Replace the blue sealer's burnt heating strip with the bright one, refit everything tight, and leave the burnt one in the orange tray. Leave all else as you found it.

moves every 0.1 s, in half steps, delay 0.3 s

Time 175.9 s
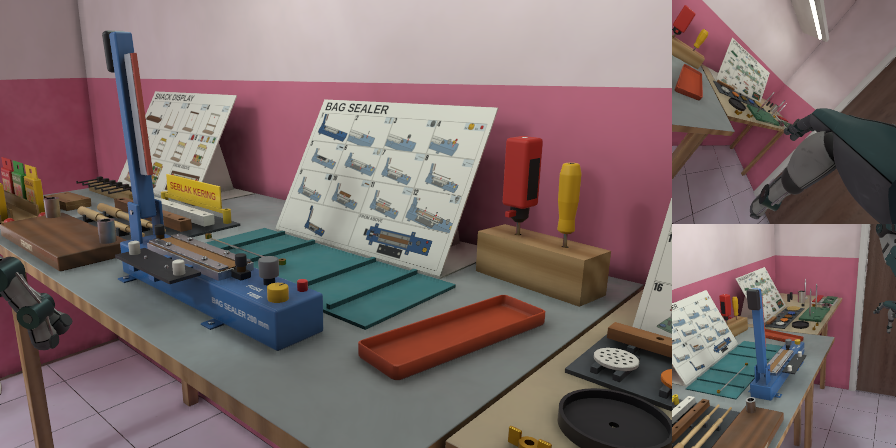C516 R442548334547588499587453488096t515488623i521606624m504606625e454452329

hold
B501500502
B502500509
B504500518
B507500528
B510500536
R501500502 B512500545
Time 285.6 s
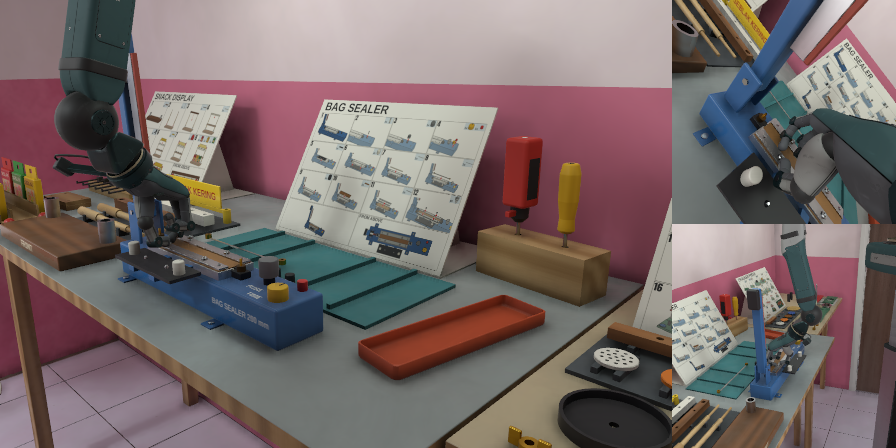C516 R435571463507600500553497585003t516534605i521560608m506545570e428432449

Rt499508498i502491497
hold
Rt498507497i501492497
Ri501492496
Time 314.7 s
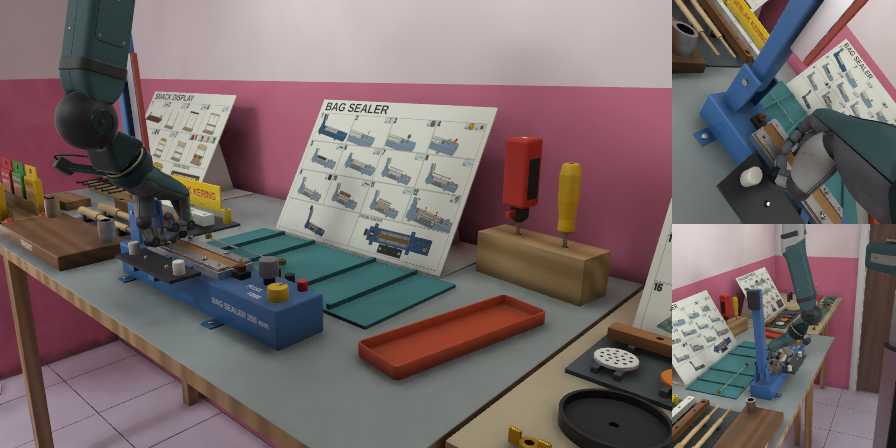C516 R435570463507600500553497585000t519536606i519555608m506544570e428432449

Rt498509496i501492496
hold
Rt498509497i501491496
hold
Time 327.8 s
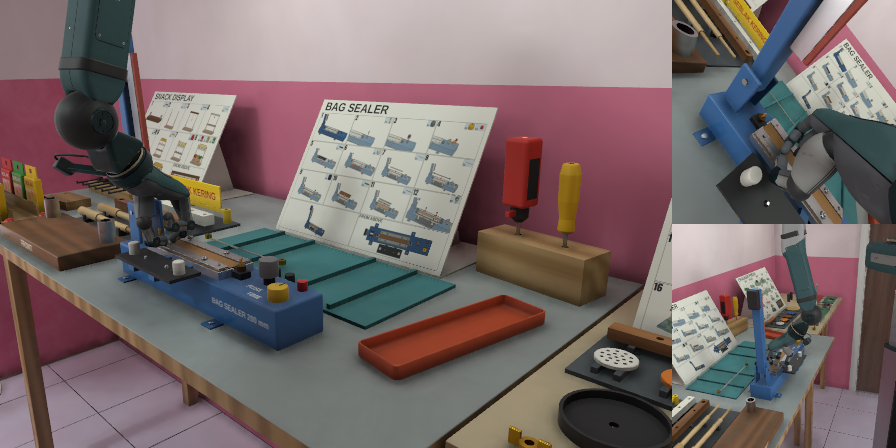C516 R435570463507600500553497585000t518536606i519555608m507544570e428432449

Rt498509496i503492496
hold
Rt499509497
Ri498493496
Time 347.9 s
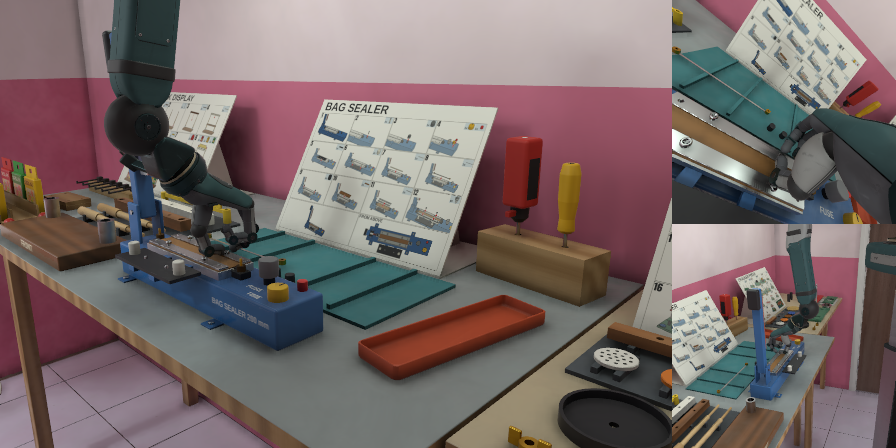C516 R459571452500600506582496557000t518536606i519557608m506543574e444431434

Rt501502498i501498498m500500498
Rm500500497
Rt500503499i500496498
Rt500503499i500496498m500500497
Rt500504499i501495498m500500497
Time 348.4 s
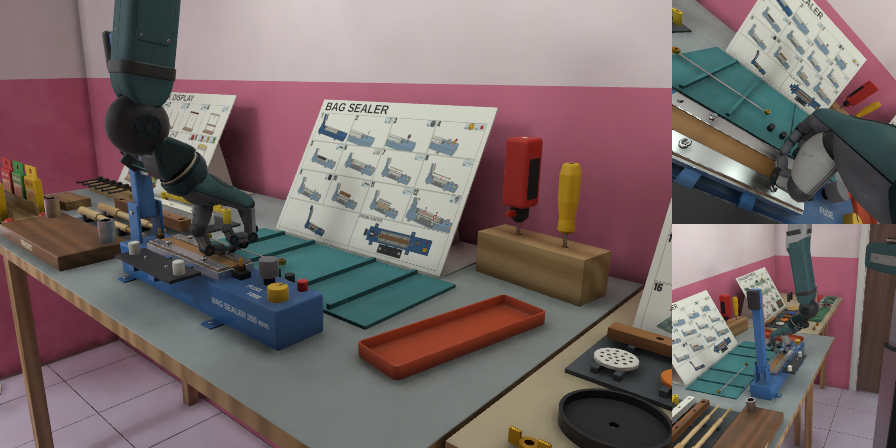C516 R459571452500600506582496557000t518536606i519555608m506543573e444431434

Rt500504498m500500497
Rt500505498i501494497m500500497
Rm500500497
Rm500500497
Rm500500497
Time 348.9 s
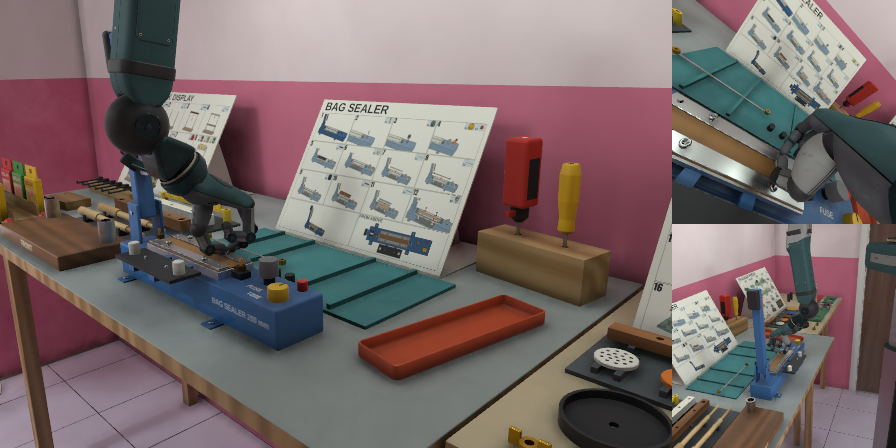C516 R459571452500600506582496557000t518536606i519555608m506543569e444431434

hold
hold
Rm500501499
hold
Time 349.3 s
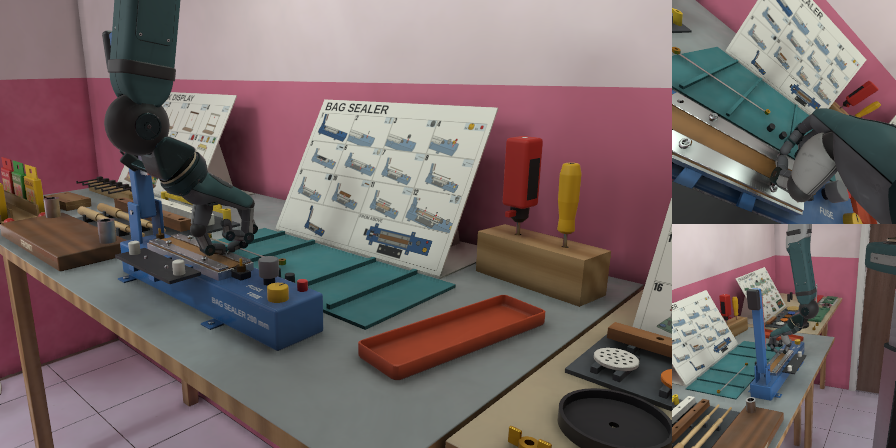C516 R459571452500600506582496557000t517536606i519555608m506543565e444431434

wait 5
Rt501503498i501498498m500500501
Rt500498500i500504500m500500502
Rt500497500i500505500m500500503
Rt500497500m500500503
Rt501498500m500500503
hold
Rt501500500i500499500m500500502
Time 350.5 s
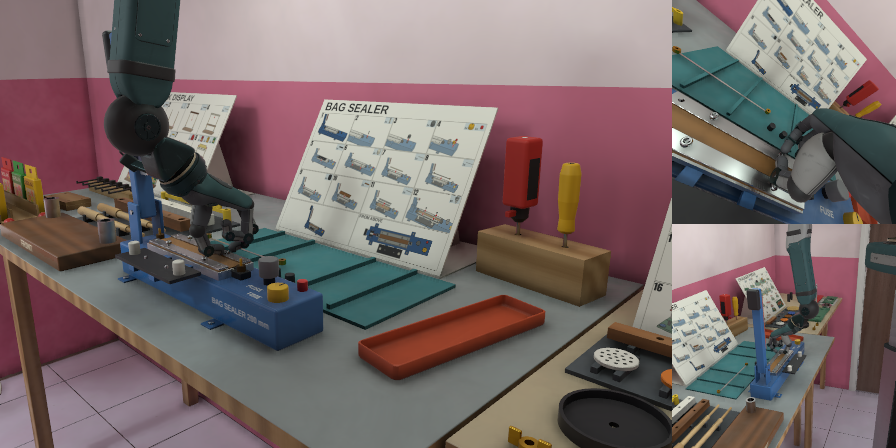C516 R459571452500600506582496557002t517535606i519559608m506544566e444432434

Rt500503499i500496499
Rt500506498i501492498
Rt500509498i501490497m500500501
Rt499507498i501492497
Rt499507498
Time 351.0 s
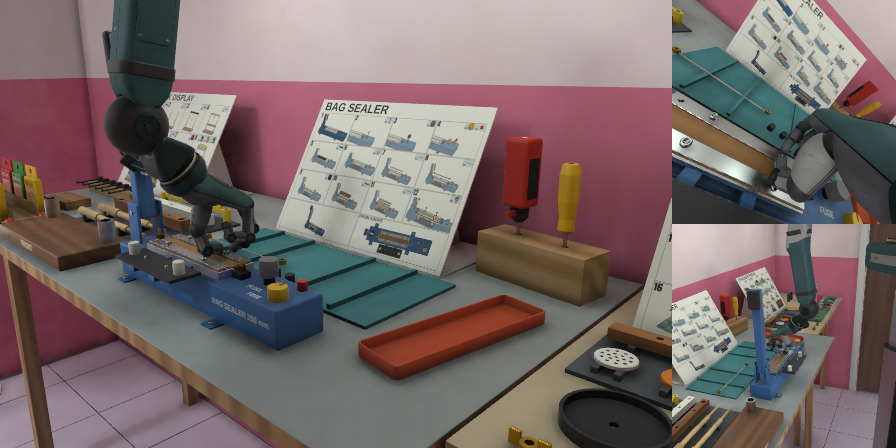C516 R459571452500600506582496557000t518536605i519556607m506544569e444432434

Rt499507497i502492496m500500501
Rt499508497
Rt498508496
hold
Rt499509496
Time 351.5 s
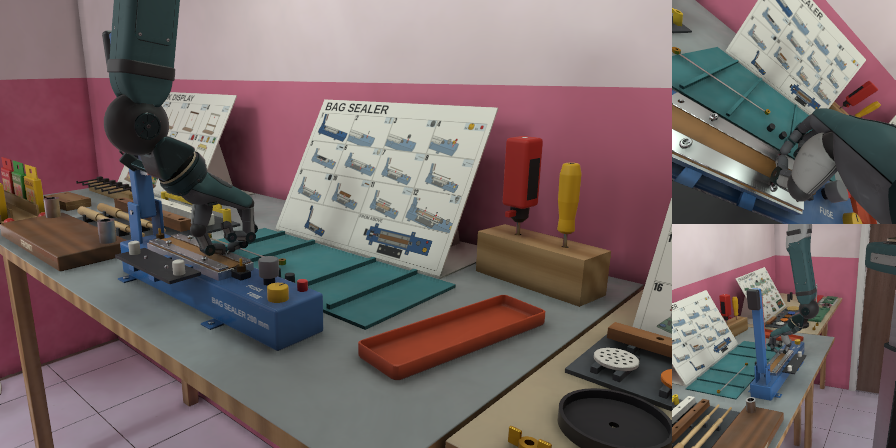C516 R459570452500600506582496557000t517537606i519555608m506544569e444431434

Ri501491496
hold
Rt496501500i504498500
Rt494499499i505501499
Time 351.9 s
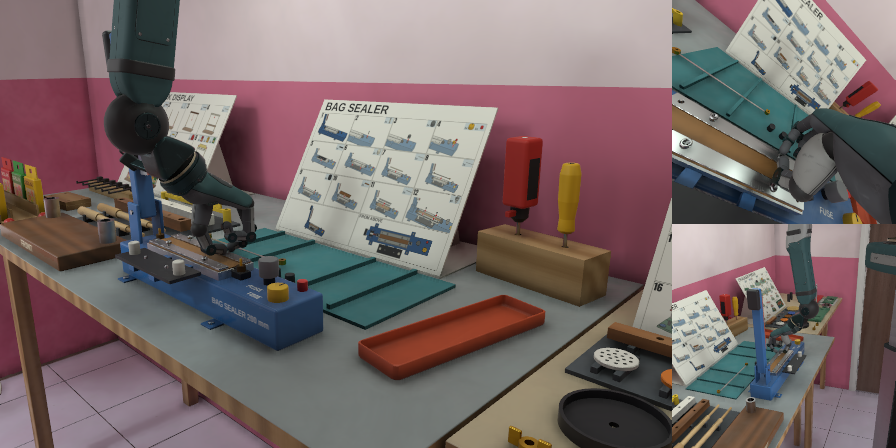C516 R459570452500600506582496557000t515537606i520555608m506544570e444431434

Rt494499499i504502499
Rt498498500i501504500
Rt504497500i496504500
Rt508497500i492504500
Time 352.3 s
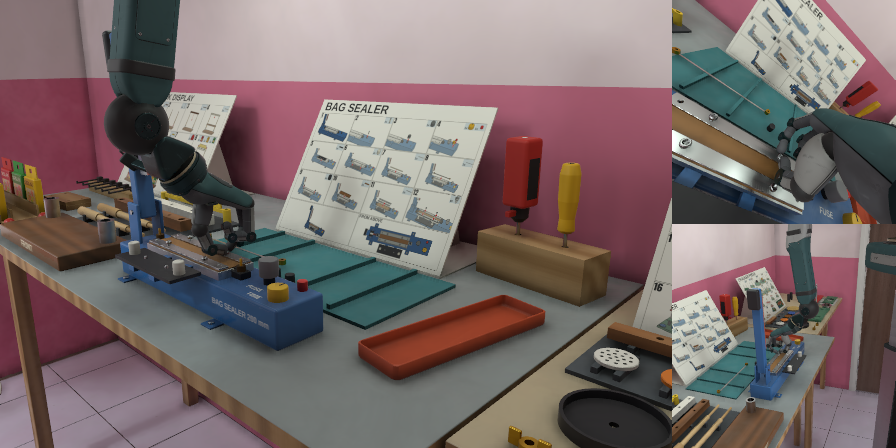C516 R459571452500600506582496557000t510537606i526554608m506544570e444432434

Rt509498500i493503500
Rt506500499i496499499
Rt503504498i499494498
Rt501508497i501490497
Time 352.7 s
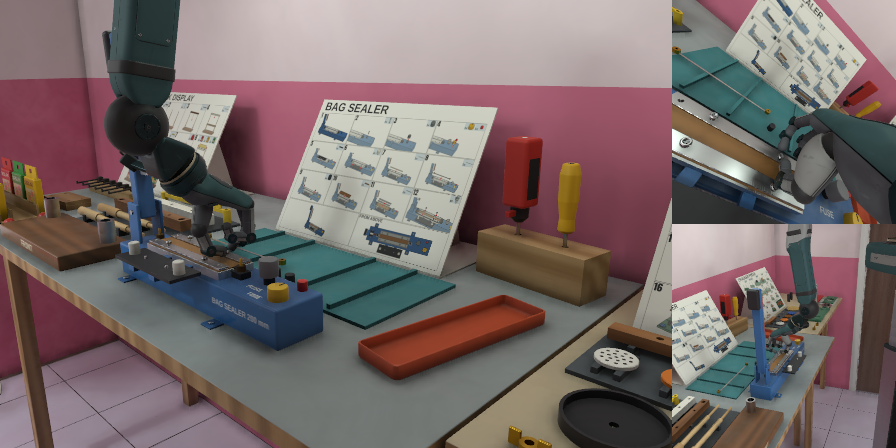C516 R459571452500600506582496557002t513534606i523558608m506544570e444432434

Rt499509498i501490498
Ri501492498
R500502500t498508497
hold
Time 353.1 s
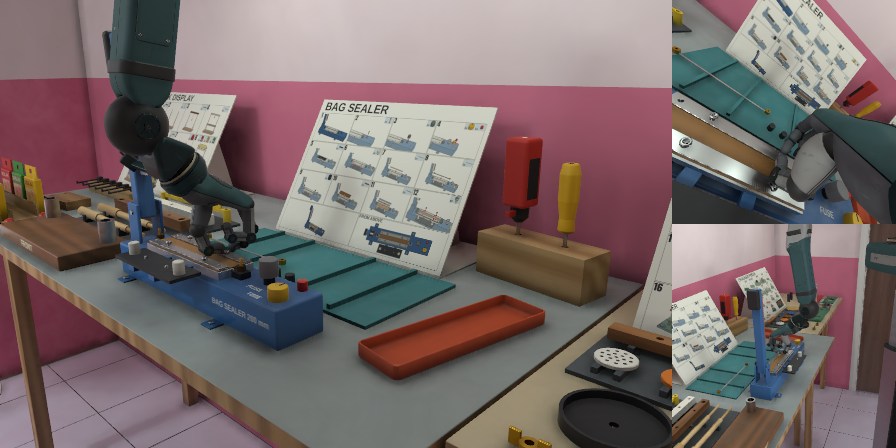C516 R459571452500600506582496557000t519536605i519556607m506544570e444431434

Rt498508496i502492496
Rt498509496
Ri502492496
Rt499509496i502492496
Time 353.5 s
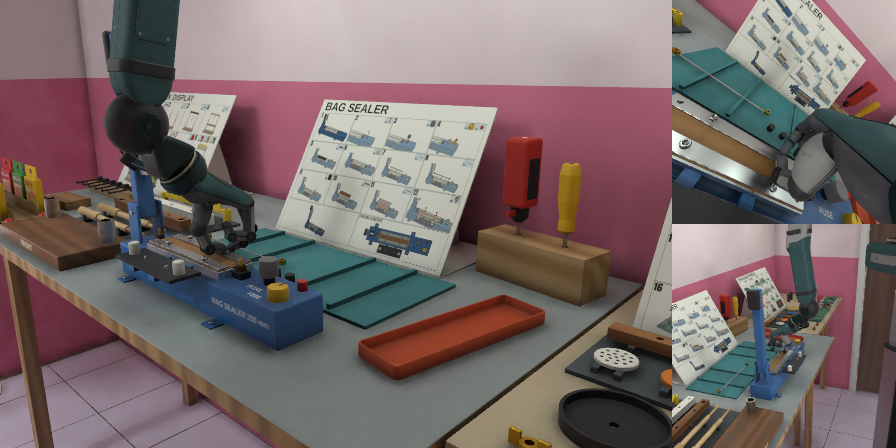C516 R459570452500600507582496557000t517536607i519555608m506544570e444431434

Rt500510496
Rt497502499i503498499
Rt495500499i502501499
Rt495498499i503502499
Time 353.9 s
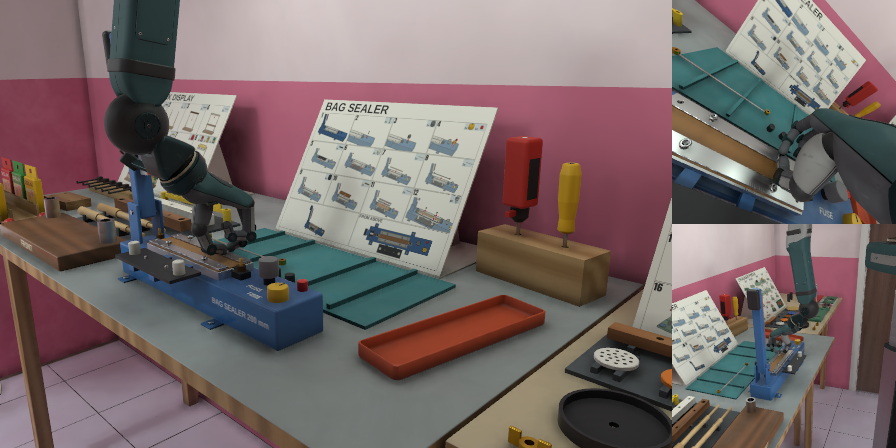C516 R459570452500600506582496557000t514537607i523554608m506544570e444431434

Rt498498500i502503500
Rt502497500i498504500
Rt507497500i494504500
Rt509497500i492504500
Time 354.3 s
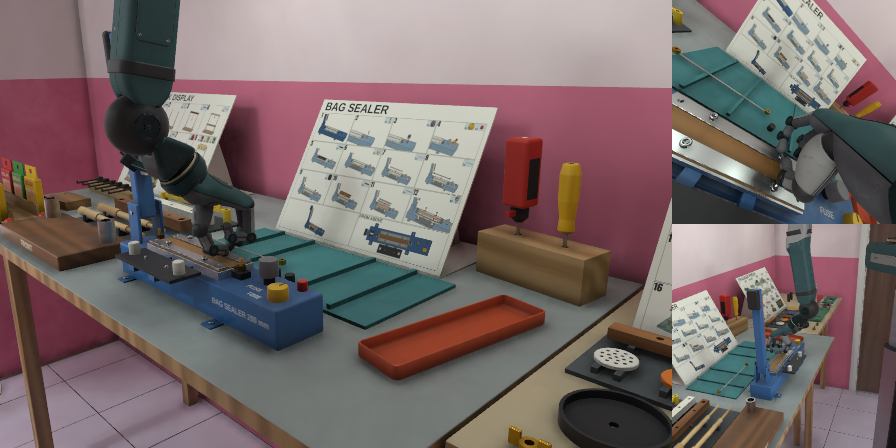C516 R459571452500600506582496557000t510537606i526554607m506544570e444432434

Rt507499500i494501500
Rt503503499i497496499
Rt501507498i500491498
Rt500509497i501490497
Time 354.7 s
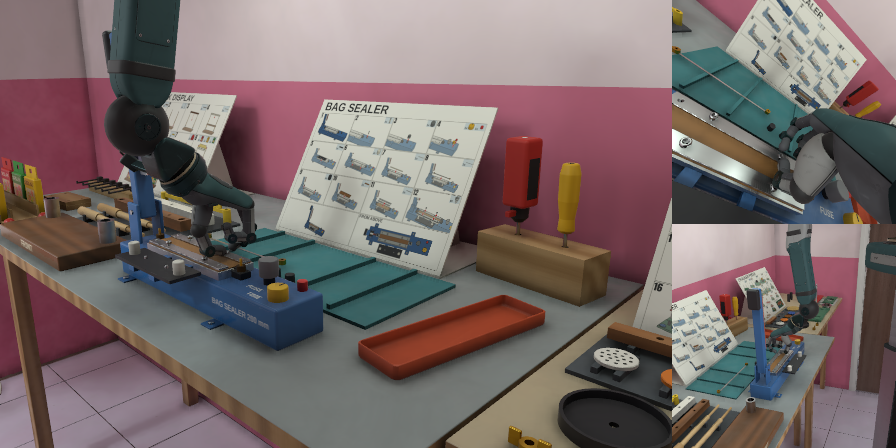C516 R459571452500600506582496557002t515534606i522559608m506544570e444432434

Rt499507498
Ri501493497
Rt499508497i502493497
Rt498508496i502492496
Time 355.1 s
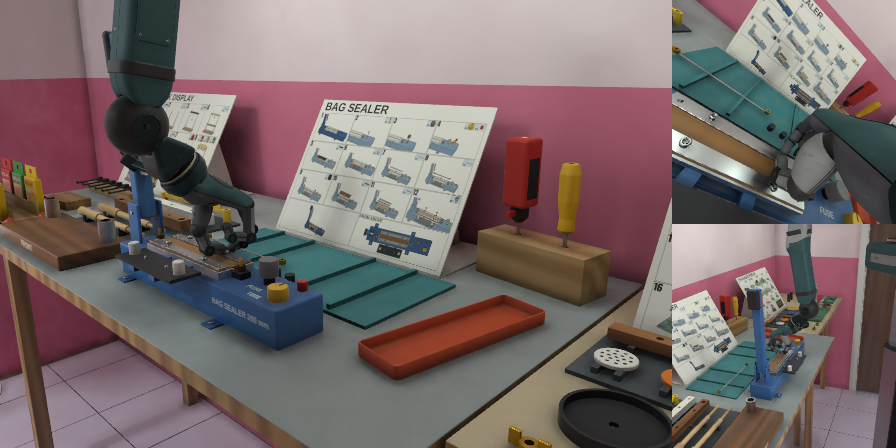C516 R459571452500600506582496557000t518536606i519555607m506544570e444431434

hold
Rt498509496i501492496
Ri501492496
hold
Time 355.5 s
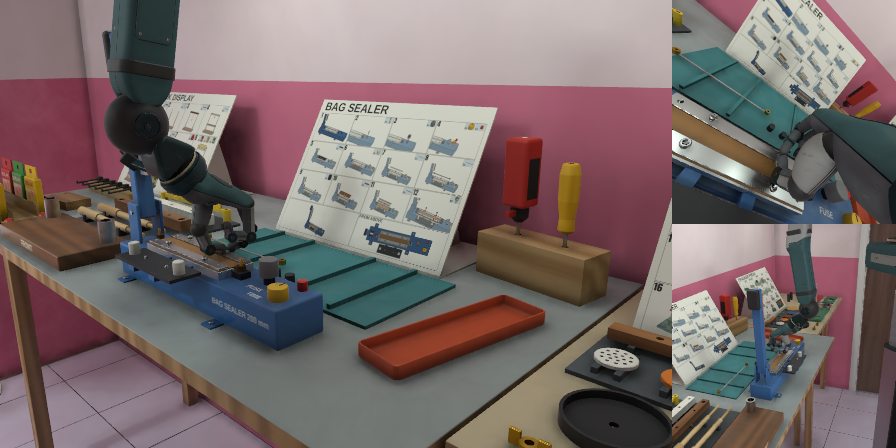C516 R459570452500600506582496557000t517537606i520555608m506544570e444431434

Rt500509496i500492496
Rt496501499i503499499
Rt494499499i505501499
Ri504502499
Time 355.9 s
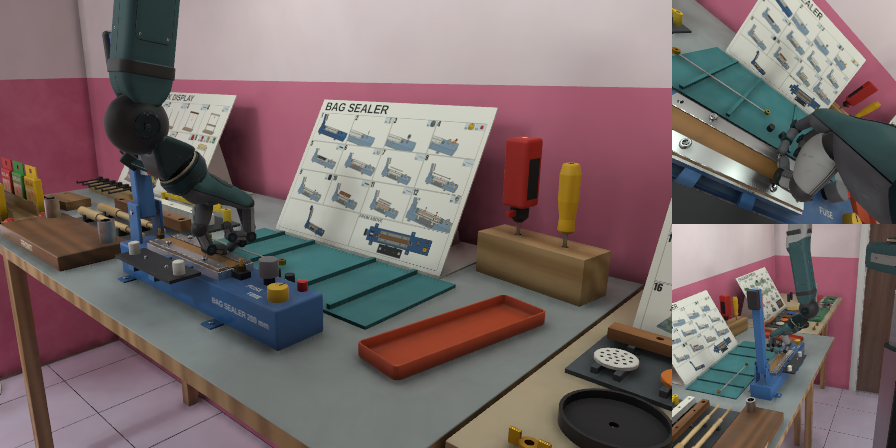C516 R459570452500600507582496557000t514537607i522554608m506544570e444431434

Rt500497500i501504500
Rt505497500i495504501
Rt508497500i492504501
Rt508499500i493502500
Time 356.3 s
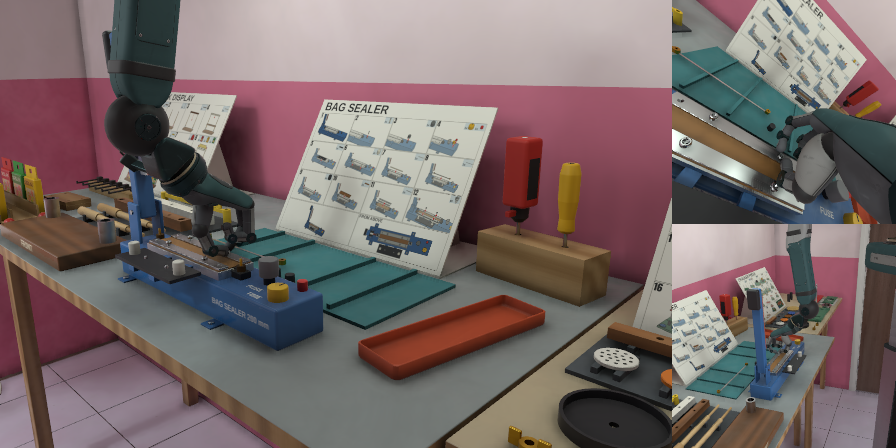C516 R459571452500600506582496557000t509537606i527555607m506544570e444432434

Rt505501499i496498499
Rt502505499i499493498
Rt501508497i501490497
Rt499508498i501491497
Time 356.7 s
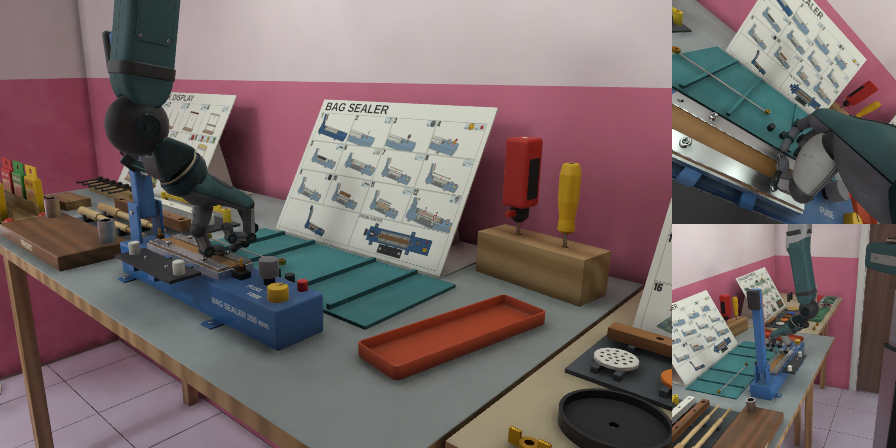C516 R459571452500600506582496557003t516534606i520559608m506544570e444432434

hold
Ri502493497
Rt499508496i502492496
Rt498508496
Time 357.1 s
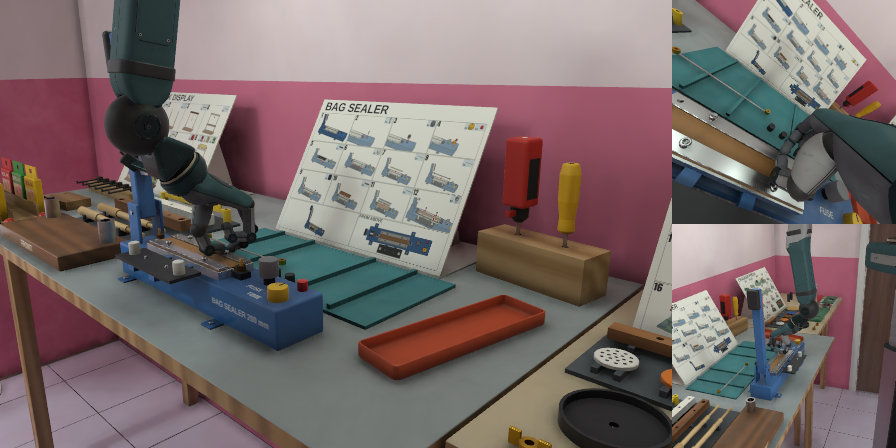C516 R459571452500600506582496557000t518536606i519555608m506544570e444431434

Rt498509496
Ri501492496
hold
Rt500509496
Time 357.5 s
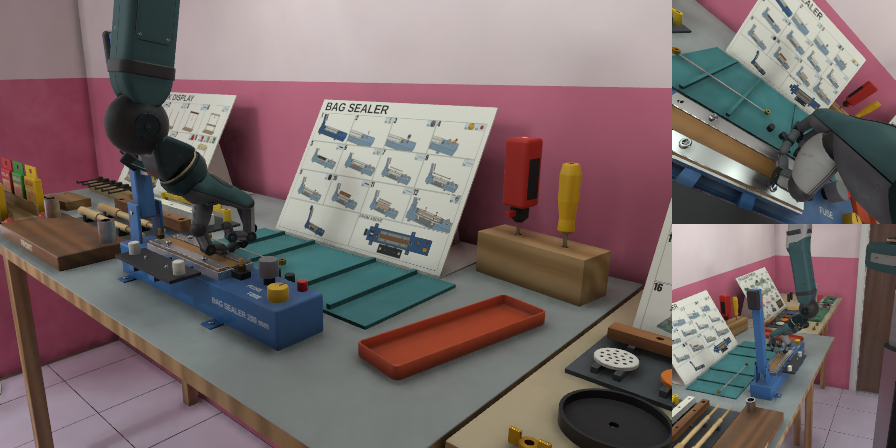C516 R459570452500600506582496557000t516537606i520555608m506544570e444431434

Rt497502500i503498500
Rt494500500i504500500
Rt494499499i504502499
Rt498498499i502503499
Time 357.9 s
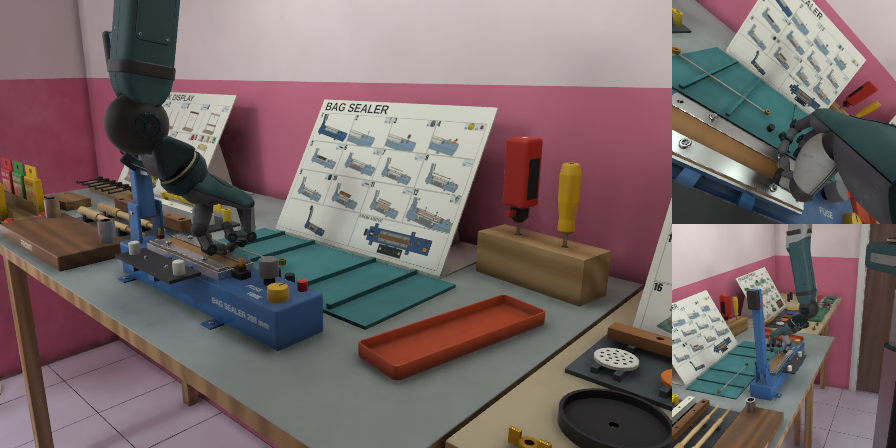C516 R459570452500600507582496557000t514537606i522554608m506544570e444431434

Rt504497500i498504500
Rt508497500i494504500
Rt509497500i492503500
Rt506500500i494500500
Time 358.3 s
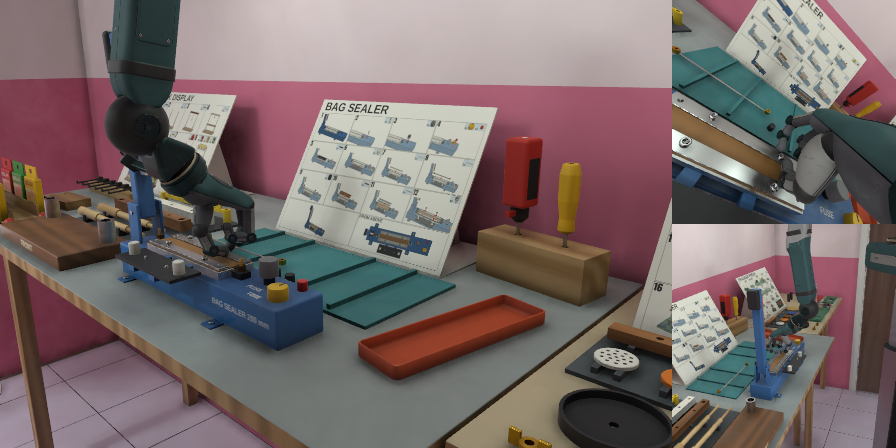C516 R459571452500600506582496557000t508537606i526555608m506544570e444432434

Rt503503499i498495499
Rt501508498i501491498
Rt501509497i502490497
Rt499507497
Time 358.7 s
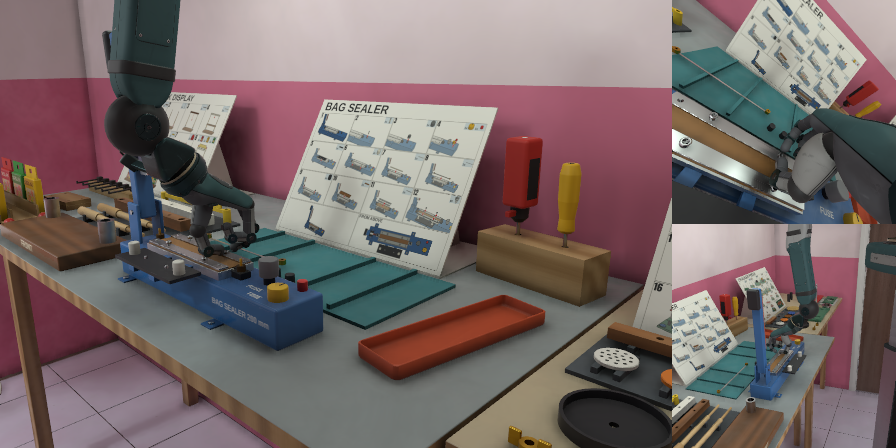C516 R459571452500600506582496557003t518534606i519559608m506544570e444432434

hold
Rt498508496
Ri501492496
Rt498509496
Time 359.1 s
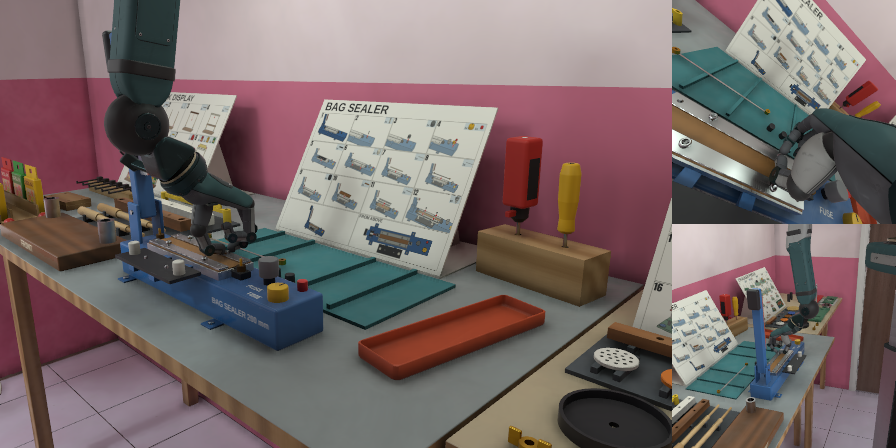C516 R459570452500600507582496557000t518536606i520555608m506544570e444431434

hold
Rt498509496i501492496
hold
Rt500510496
